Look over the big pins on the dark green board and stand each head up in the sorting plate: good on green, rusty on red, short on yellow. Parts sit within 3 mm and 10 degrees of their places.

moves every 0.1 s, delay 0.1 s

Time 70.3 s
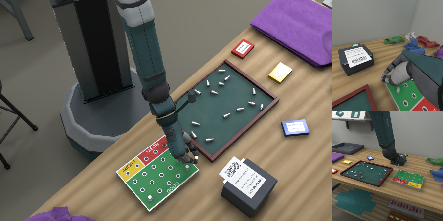C558 R515765374557581490483499401000t514536624i516558625m506545563e469646445

R467513479499506501500t502511497
R485511491t501510497i501491497
R496507498t501508498i501492498
Rt501505499i500495499
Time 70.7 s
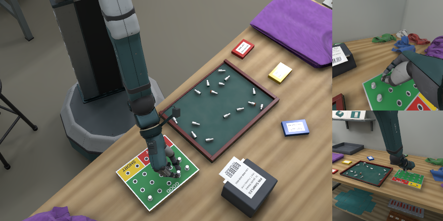C558 R504770367556581486477499403000t514536624i516558625m506545563e462651441

Rm500500501
Rm500500502
Ri501495498m500499503
R500502500
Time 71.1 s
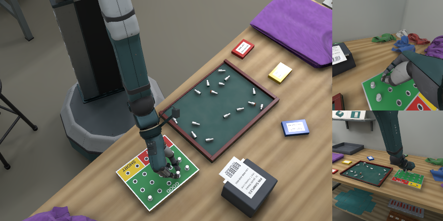C558 R504771367556582485477499403001t514535625i516558626m506545564e462652441

R500505500
R500505500
hold
hold
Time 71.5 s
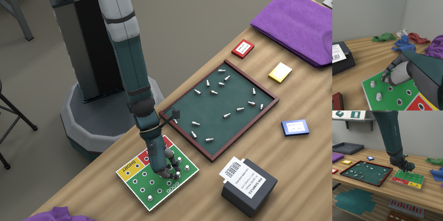C558 R504772367556582485477499403001t514535625i516558625m506544566e462653441

hold
R500502500
R500504500
R500505500
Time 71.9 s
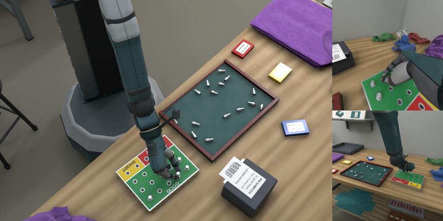C558 R504773367556582485477499403001t514535625i516558625m506544566e462654441

R500504500
hold
hold
hold
R500501499t500503499i500498499
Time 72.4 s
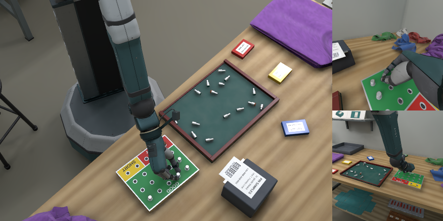C558 R504774367556582485477499403001t514535625i516558625m506544566e462655441

Rt500499500i500499500
R499501500t500498500i500502500
Rt500496500i500504500
R500501500i499505500
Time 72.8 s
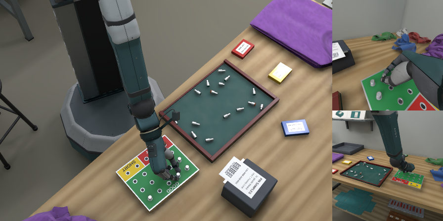C558 R504774367556582485477499403003t514534625i516559625m506544566e462656441

Rt500497500i500503500
R500499500t500495500i500502500m500500501
R500492500i500501500m500501503
R504483503500499500500t500497500m500501504
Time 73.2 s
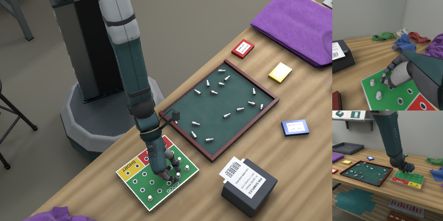C558 R504774367556582485477499403008t515531625i516563625m506544566e462656441

R519479517501493504500t501500500i499501500m500501504
R536482532501486508500t501501500m500500502
R547487545500480511500m500500502
R550493552500478512500t500501500m500500502
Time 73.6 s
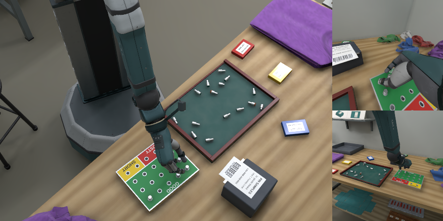C558 R511767373553584491486498401011t515528625i515564625m506545570e466647443

R550498556499476512500
R549501559499476512500m500500502
R546504562499475512500
R543507563499475512500
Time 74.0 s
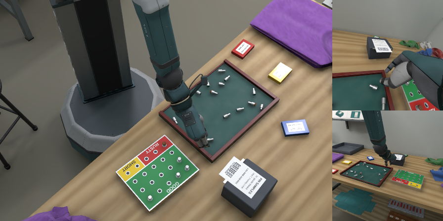C558 R529766396538592504518497402010t515529625i515564625m507544572e478640451

R536513560498477511500m500499501
R529516551498480508500
R518516533499488505500
R509512515500495502500
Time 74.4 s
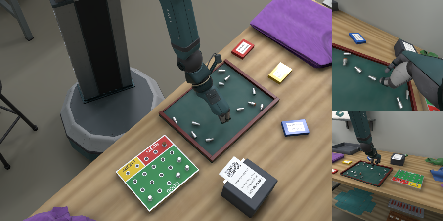C558 R543771419521597511549499413010t515529625i515564625m507544574e489640461

R503506504
hold
hold
hold
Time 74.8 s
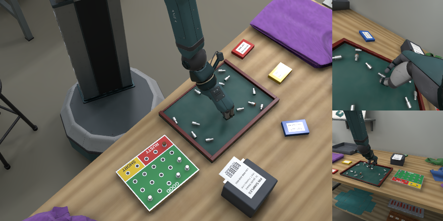C558 R545774422519598512553500415010t515529625i515564625m507543574e491643462

R502504497
R503508495
R503509496
R501507498500499500500
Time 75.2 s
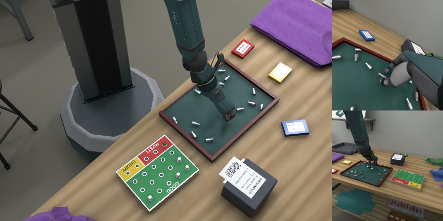C558 R546776422519598512553500415010t515529625i515564625m507543574e491645462

hold
hold
R500500499500500500500
hold
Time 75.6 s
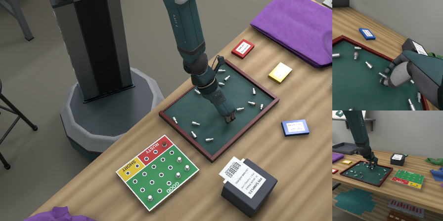C558 R546778421518598511553500415010t515529625i515564625m507543574e491647462

hold
Rt500506500i501495500
hold
hold
Rt500505500i500495500
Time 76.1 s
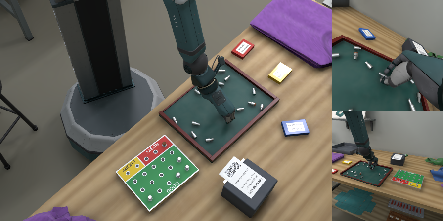C558 R546778421518598512553500415004t515533625i516561625m507543574e491647462

Rt500505500
Rt500501500i500499500
R500500500500501499500t500501499m500500499
R499501500503507495500
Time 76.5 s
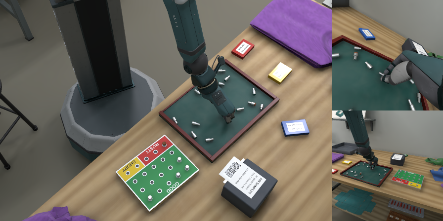C558 R546778421518598511553500415000t515536625i516559626m507543574e491647462

R497501500505514490500t500501499i500499499
R496502500507521482500m500500499
R494502501508525476500
R494504501508526471500
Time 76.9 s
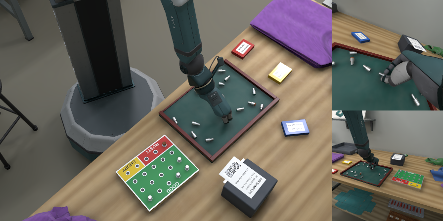C558 R546778421534593513538499407001t515535624i516559625m507544573e491648461

R494504501507523469500
R494504502504517473500
R496503501502510481500
R498502500500505489500
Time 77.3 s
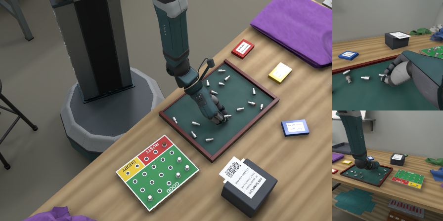C558 R545778421570572505507500400001t515536624i516559625m507544573e490657460

hold
hold
hold
hold
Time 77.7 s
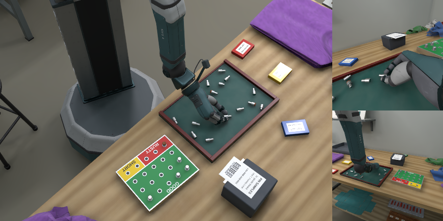C558 R545778421576564502502500400001t515536624i516559625m507544573e490660460

R500498500t500501500
R500493500t500499500i500501500
R500488500t500497500i500504500
R500491500t500490500i500509500
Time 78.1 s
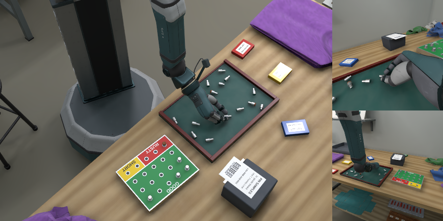C558 R545776421576565502502500400001t515535624i516559625m507544573e490659460

Rt500486500i499512500m500500501
Ri499510500
hold
hold
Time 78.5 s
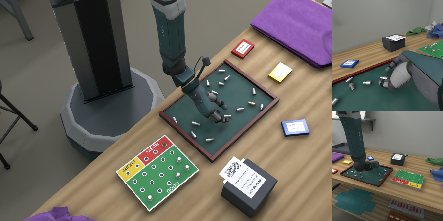C558 R545775421576565502502500400020t515522624i515571625m507544573e490657460

R500498500497497503500m500500501
R501496500493494507500
R503495500487488514500
R504495501481482520500
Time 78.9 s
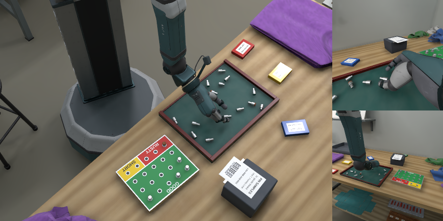C558 R545774421572570501508494401022t515521624i515573625m507543574e490656460

R505495501476477524500
R505496502474475527500
R506497503473473527500
R506498504472472527500
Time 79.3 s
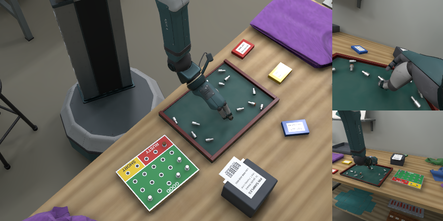C558 R546773421544589493545471415022t515521624i515573625m507544574e491651461

R505499505472472527500
R505499504472472526500
R504501505472471526500
R504503505472471525500
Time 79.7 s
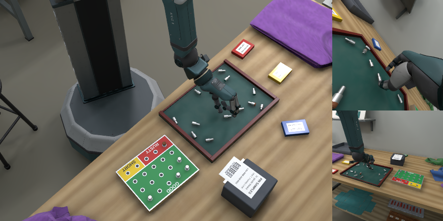C558 R546773422520594471579468449022t515521624i515573625m507544574e493648464

R503504505472471525500
R502504505473472524500
R501504504479478518500
R500505502486486512500
